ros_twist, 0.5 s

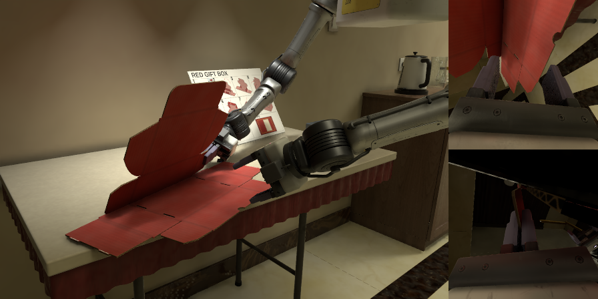R 527 42 49, 63 69 -36, -77 48 -42, 2. L 465 345 88, 65 -54 -53, -41 34 -85, 64. Base. Camera 621 1006 338, -15 -95 -27, -99 15 1

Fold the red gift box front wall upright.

right_twist: {linear: {x: -0.015, y: 0.015, z: -0.011}, angular: {x: -0.49, y: -0.43, z: 0.13}}
right_gripper: {position: 0.000}
left_twist: {linear: {x: 0.000, y: 0.000, z: 0.000}, angular: {x: 0.00, y: 0.00, z: 0.00}}
left_gripper: {position: 0.064}
cmd_vel: {linear: {x: 0.000, y: 0.000}, angular: {z: 0.000}}
